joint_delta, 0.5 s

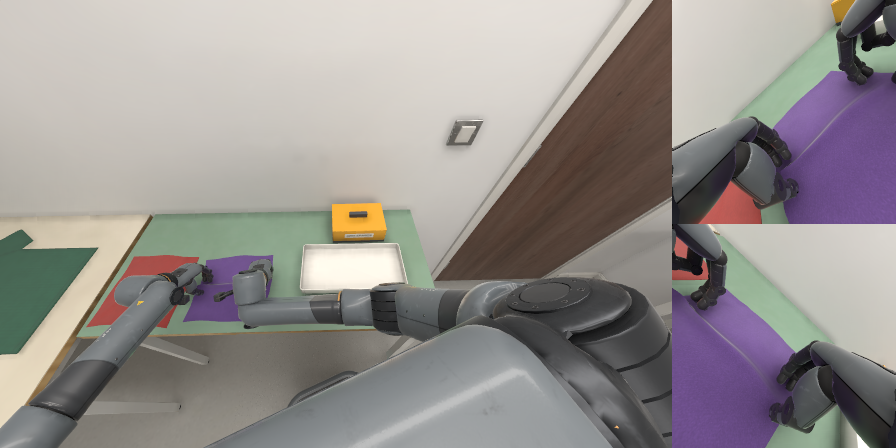R joints 29 2 -67 68 -10 -72 87, 518 83 21, -1 0 -100, 98 -18 -1, 28, tips 17 25 124, 26 69 125, 6 69 124, -13 40 66. L joints 17 46 -40 84 49 -35 1, 580 272 20, 0 0 -100, -89 46 0, 28, tips 17 -25 124, 26 -69 125, 6 -69 125, -13 -41 67. Torso joints 769. Base. Camera 120 -28 739, 59 -23 -78, -36 -93 0

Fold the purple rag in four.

R503490496468500520508487t500507500i500493500m500494500r500500500 L510486491468510512484485t500492500i500508500m500508500r500500500 B500500500
